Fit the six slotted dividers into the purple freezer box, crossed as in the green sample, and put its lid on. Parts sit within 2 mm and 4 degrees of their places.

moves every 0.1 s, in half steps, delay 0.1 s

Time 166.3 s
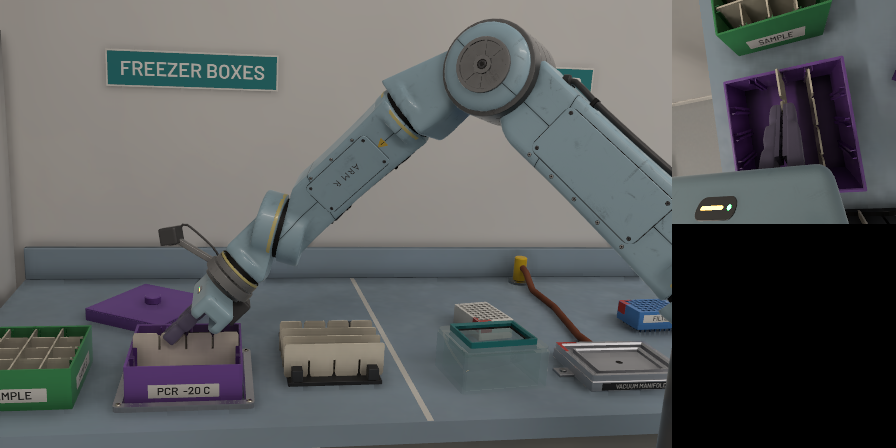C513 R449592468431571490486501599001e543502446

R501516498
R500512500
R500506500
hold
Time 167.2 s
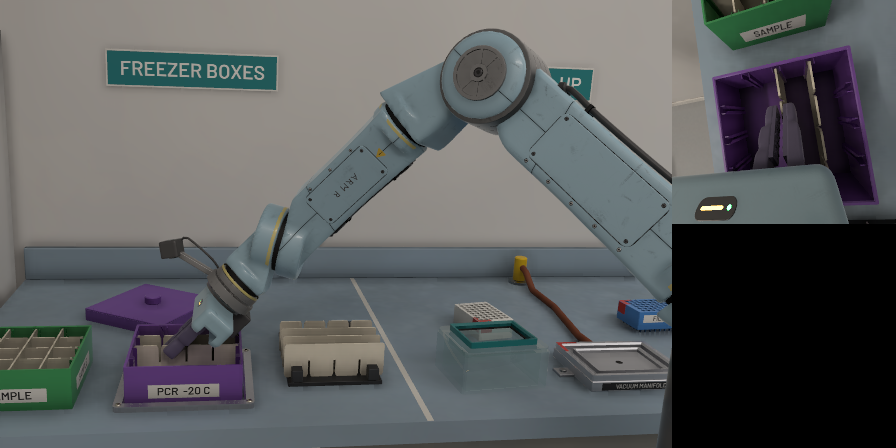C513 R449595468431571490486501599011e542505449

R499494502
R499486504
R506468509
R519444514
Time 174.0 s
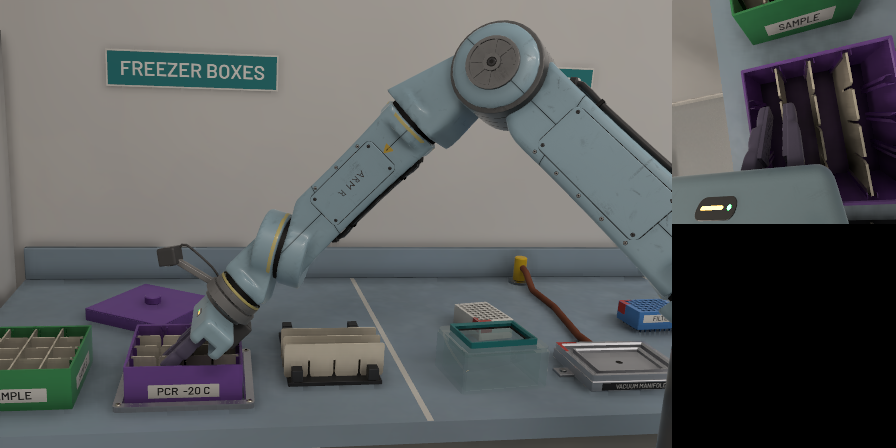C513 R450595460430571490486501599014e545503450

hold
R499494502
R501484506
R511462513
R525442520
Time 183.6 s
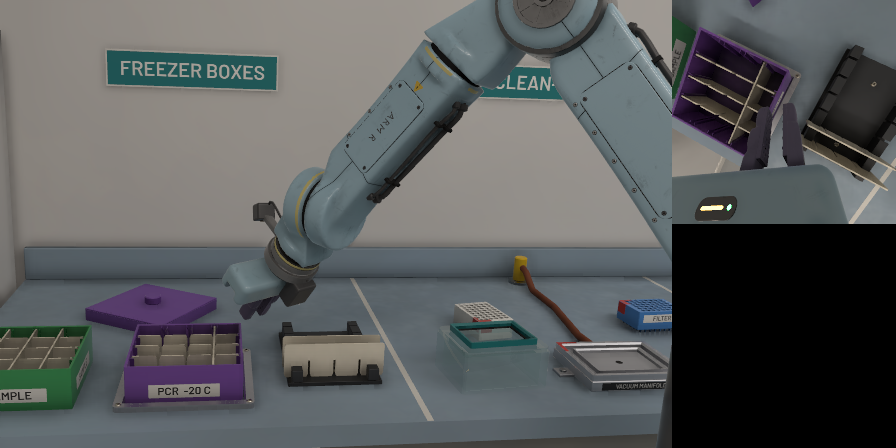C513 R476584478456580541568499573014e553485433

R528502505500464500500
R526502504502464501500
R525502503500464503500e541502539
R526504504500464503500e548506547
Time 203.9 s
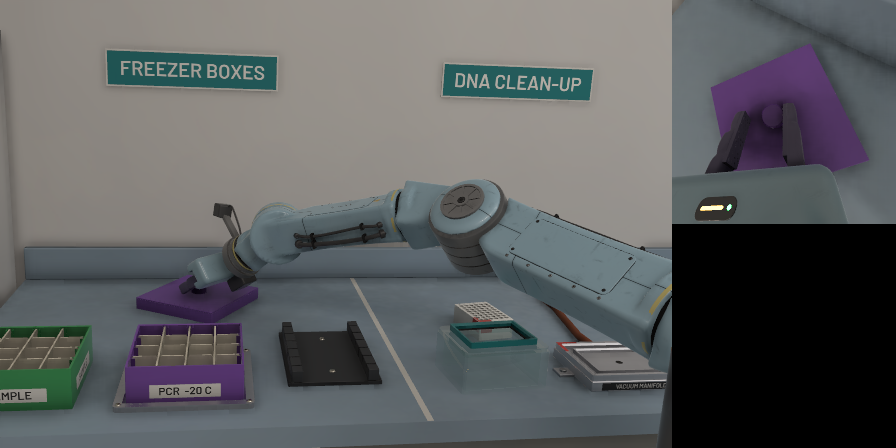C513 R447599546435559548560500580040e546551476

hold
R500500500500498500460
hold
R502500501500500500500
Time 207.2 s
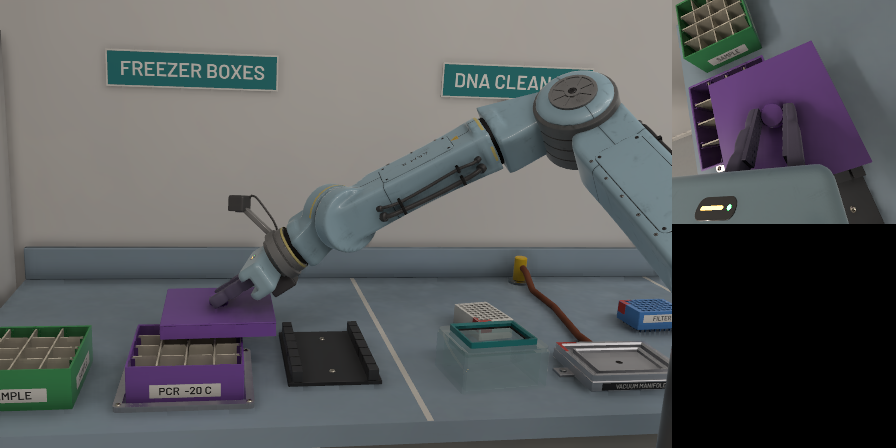C513 R461583489419559505506500600024e575516477

R482498453
R482496453499502502500
R483498456
R482498457502500501500
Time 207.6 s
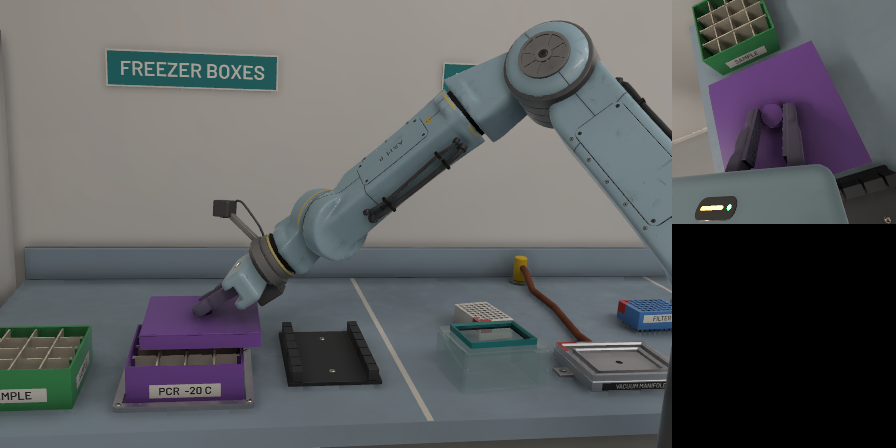C513 R457583479419558505507501600024e562502462

R488502472502500501500
R491506481
R497512493
R500516497
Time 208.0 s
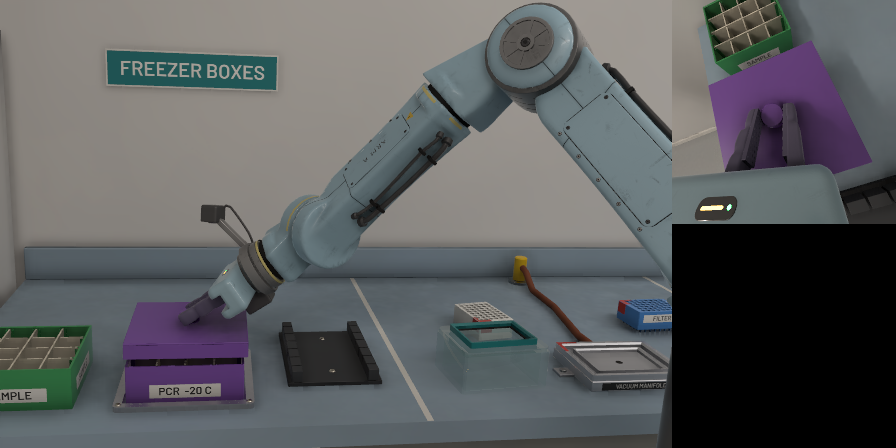C513 R454583473419558505507500600024e555498453

R501518498
R500520500
R500524500
R500528503
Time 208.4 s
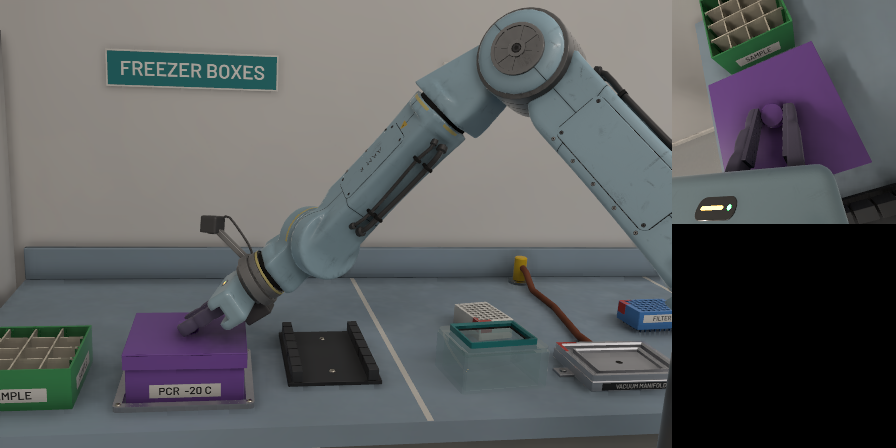C513 R454587472418558505506500600025e552499452

R500528503
R500528503
R500522503
hold
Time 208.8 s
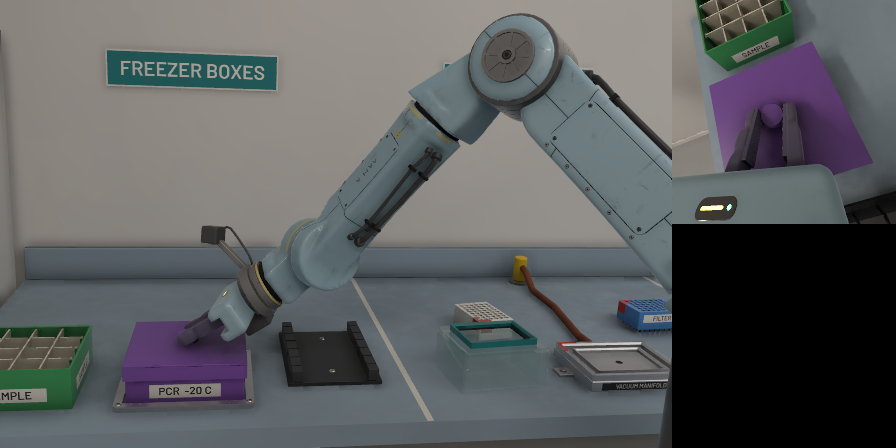C513 R454590472418557505506500600025e550501452

R500516503
R500512503
R500508503
R500504503
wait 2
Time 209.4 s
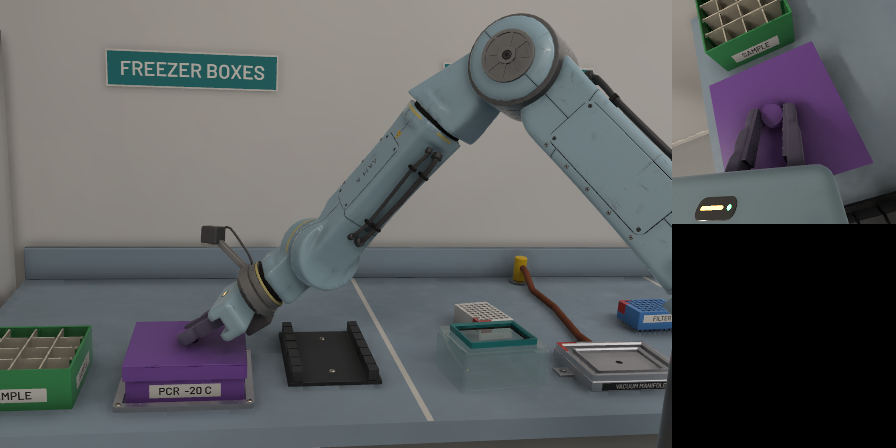C513 R454590472418557505506500600025e550501452

R500500500500500500500
hold
hold
hold
R500500500500500500515
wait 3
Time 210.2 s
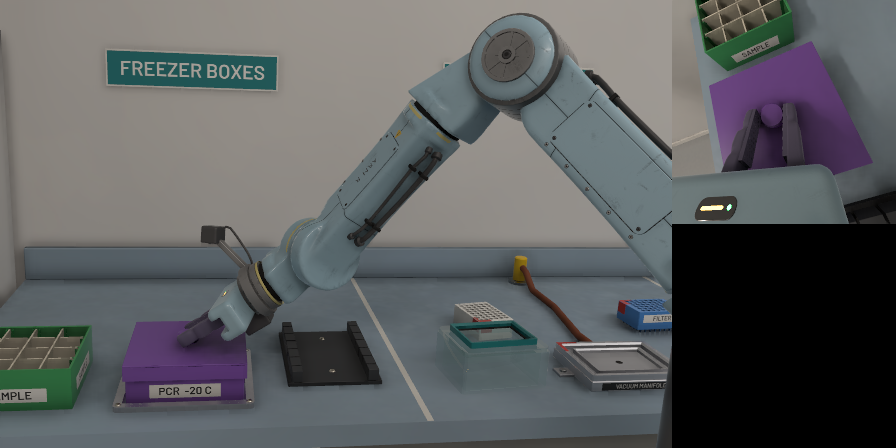C513 R454590472418557505506500600032e550501452

hold
hold
R499500502
R500496507
R502490511501500498500
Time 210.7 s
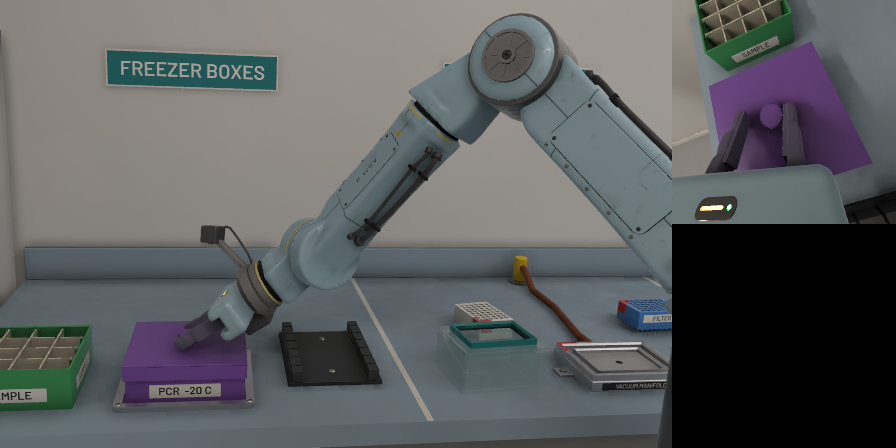C513 R454590473418557505506500600040e550501452

R503478507
R508462503501500498532
R523442499
R537430500
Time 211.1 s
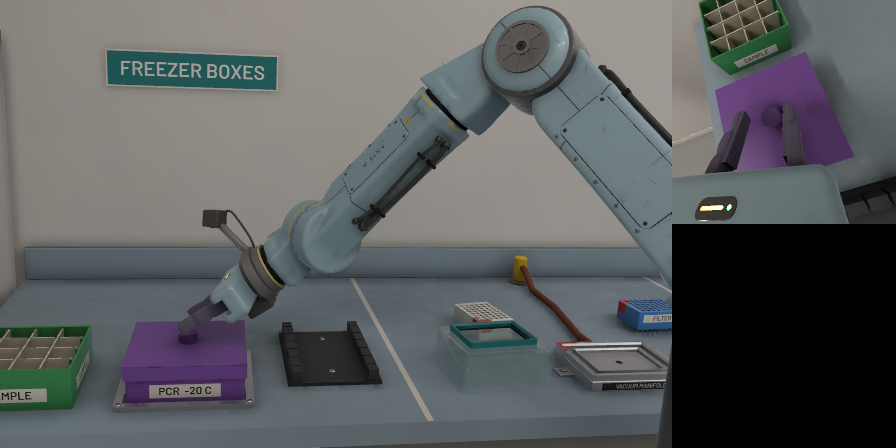C513 R455583474419558505506500600043e554499453

R544426497e579466513
R540436496498500499500e579478520
R530450497e564490521
R517470497e542500520
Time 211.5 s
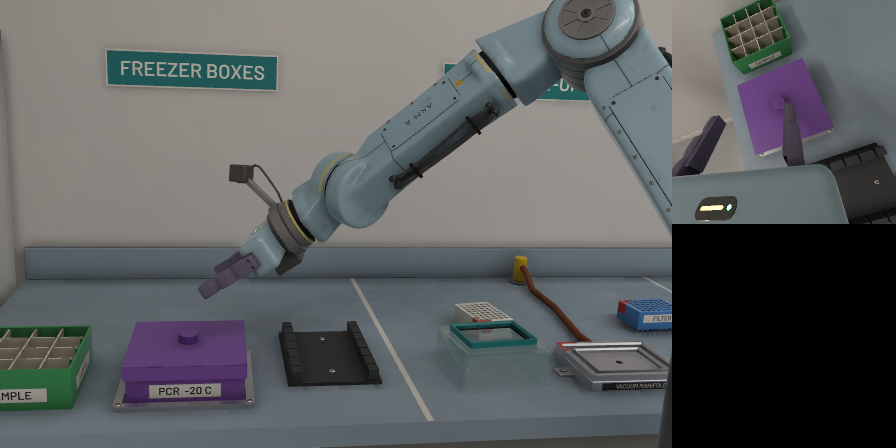C513 R464568473419558505506500600072e569491455

R507488500e521504512
Re505504506
hold
hold
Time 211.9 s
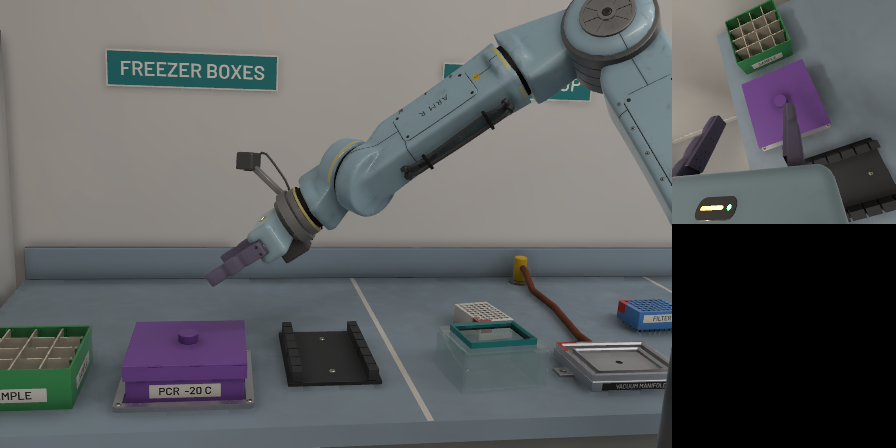C513 R465565473419558505506500600072e575491457

hold
hold
hold
hold
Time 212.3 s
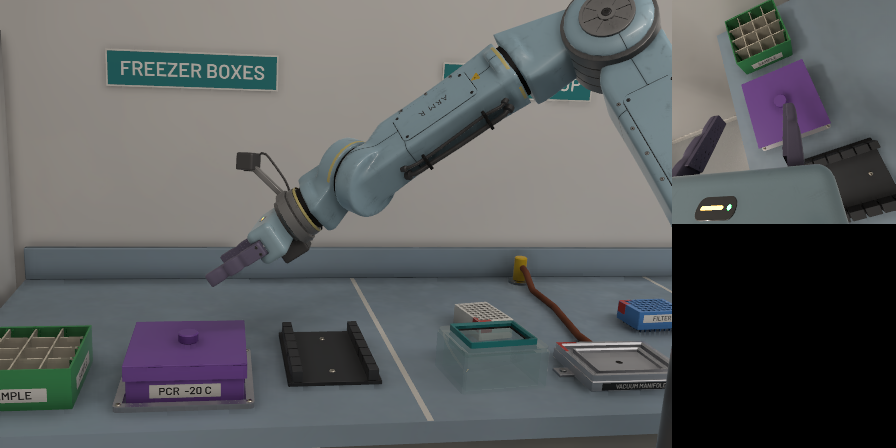C513 R465565473419558505506500600072e575491457

hold
hold
hold
hold
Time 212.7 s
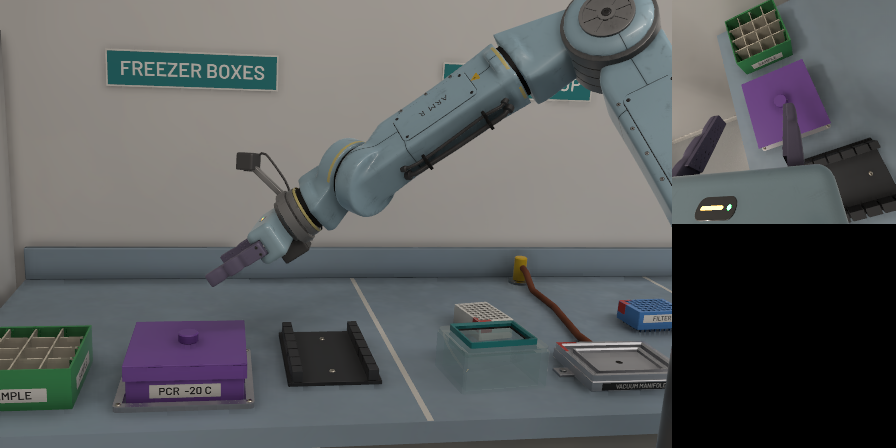C513 R465565473419558505506500600072e575491457

done
